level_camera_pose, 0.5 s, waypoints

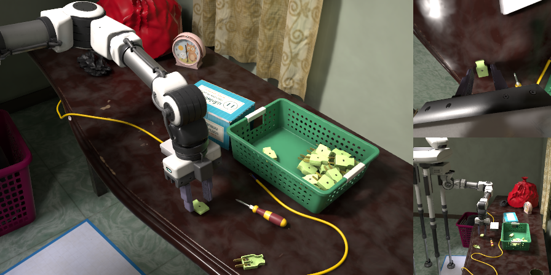R -20 672 632, 10 99 -12, 78 0 62, 38. Camera 697, 0 62 78, 100 0 0
R495668408510599488578500562038

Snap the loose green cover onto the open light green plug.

R495670408510599488579500562000
